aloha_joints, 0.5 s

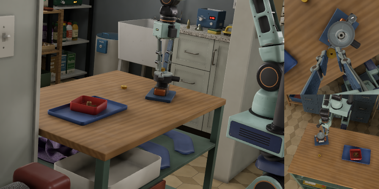R joints 2 19 12 97 -4 65 -156, 505 63 1032, 0 0 -100, -22 -97 0, 24. Torso joints 324. Base. Camera -704 1561 1469, 63 -72 -28, -73 -67 10
[0.029, 0.327, 0.201, 1.687, -0.073, 1.131, -2.722, 0.17, 0.324, 0.000, 0.000, 0.000]

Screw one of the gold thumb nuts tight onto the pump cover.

[0.027, 0.343, 0.202, 1.714, -0.078, 1.089, -2.717, 0.10, 0.324, 0.000, 0.000, 0.000]
